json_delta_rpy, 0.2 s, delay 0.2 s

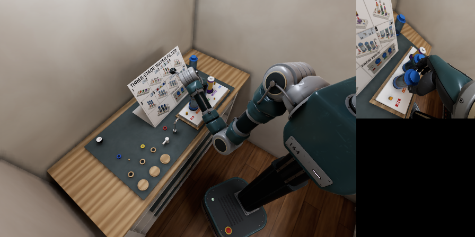R 120 -563 187, 1 1 -100, -84 -55 -1, 49, tips 15 16 125, 21 79 125, 4 80 125, -13 78 122, -28 80 109. Base. Camera 480 54 954, -22 -52 -82, -92 39 0

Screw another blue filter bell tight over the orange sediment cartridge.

{"arm": {"position": {"x": -0.2, "y": -0.3, "z": -0.4}, "rotation": {"roll": -0.1, "pitch": 0.0, "yaw": 22.5}, "grip": 0.48}}
